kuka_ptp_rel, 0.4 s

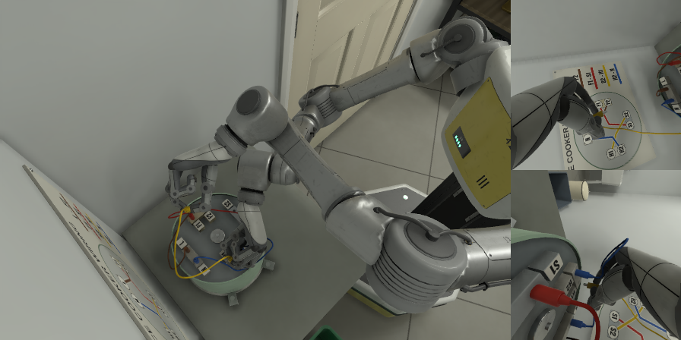R joints 46 19 -35 99 58 -53 -78, 719 81 943, 76 37 -52, -43 90 2, 0, tips 18 39 122, 19 60 123, 7 48 68, -11 46 60. L joints 108 26 -96 86 49 -90 41, 772 23 1156, 34 77 -54, -91 40 0, 0, tips 18 -40 122, 19 -62 123, 7 -49 67, -11 -47 60. Torso joints 682. Base. Camera 682 291 1820, -7 -44 -90, -98 21 -2

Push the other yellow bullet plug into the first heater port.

R: PTP_REL {A1 -0.61, A2 0.01, A3 -0.27, A4 0.02, A5 -0.18, A6 0.44, A7 -0.35}
R: GRIP(0.4)
L: GRIP(0.3)
